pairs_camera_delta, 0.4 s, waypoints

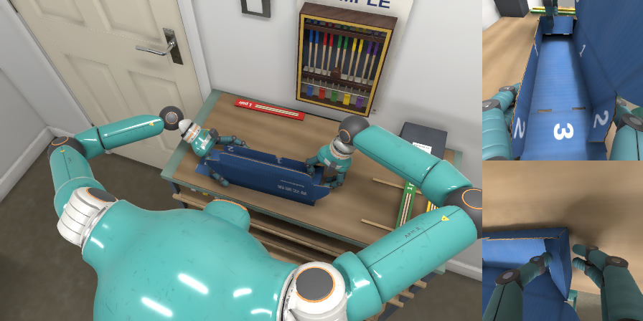R 226 51 1084, -16 52 84, 90 42 -8, 30, tips 0 -24 146, 12 23 147, -12 22 147. L -19 12 1155, 79 58 22, -43 77 -46, 115, tips 0 69 145, 12 -62 146, -12 -62 147. Base. Camera 1855, -9 -55 -83

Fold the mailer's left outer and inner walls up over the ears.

R: position x=+4 y=+10 z=+13 rotation rx=-2.5 ry=+4.8 rz=-3.6 grip=+1 thumb thumb_x=+0 thumb_y=+0 thumb_z=+0 index index_x=+0 index_y=+0 index_z=+0 middle middle_x=+0 middle_y=+0 middle_z=+0 | L: position x=+0 y=+0 z=+0 rotation rx=-0.1 ry=-0.1 rz=+0.0 grip=-15 thumb thumb_x=+0 thumb_y=-2 thumb_z=+1 index index_x=+0 index_y=+5 index_z=+1 middle middle_x=+0 middle_y=+1 middle_z=+0 | base forward=+0 left=+0 turn_left=+0.0
